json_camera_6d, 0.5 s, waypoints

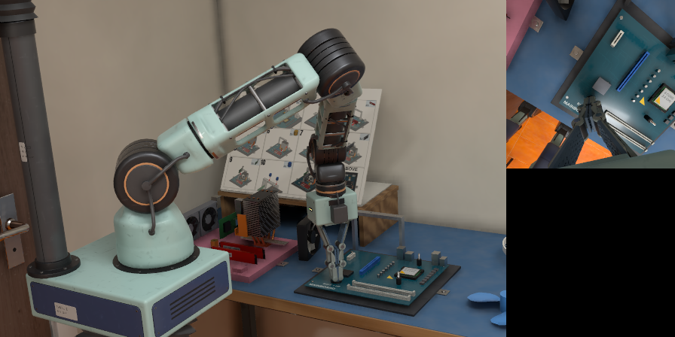R 181 225 1770, 8 96 27, 96 -16 25, 0. Base. Camera 726, -8 -96 -27
{"arm": {"position": [0.181, 0.225, 1.770], "rotation": [-0.283, -0.237, 0.929, 0.955, -0.155, 0.251], "gripper": 0.000}, "base": [0.000, 0.000, 0.000]}

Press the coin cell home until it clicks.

{"arm": {"position": [0.181, 0.239, 1.773], "rotation": [-0.281, -0.236, 0.930, 0.956, -0.151, 0.250], "gripper": 0.000}, "base": [0.000, 0.000, 0.000]}
